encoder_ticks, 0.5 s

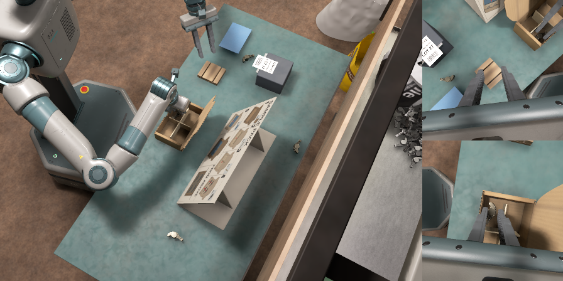R joints 69 33 -66 112 -101 92 -6, 569 -80 47, 6 26 -97, 98 -19 0, 23. L joints 83 43 -70 113 -98 82 21, 624 135 149, 28 -32 -91, -75 -66 0, 40. Torso joints 611. Base. Camera 887 -830 1539, -10 40 -91, 97 25 1
2834,2421,1299,3318,895,3099,1985,23,2988,2536,1251,3339,929,2984,2283,40,611,0,0,2048

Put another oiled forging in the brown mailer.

2910,2514,1313,3469,912,3176,1861,23,2988,2536,1251,3339,929,2985,2284,40,611,0,0,2048
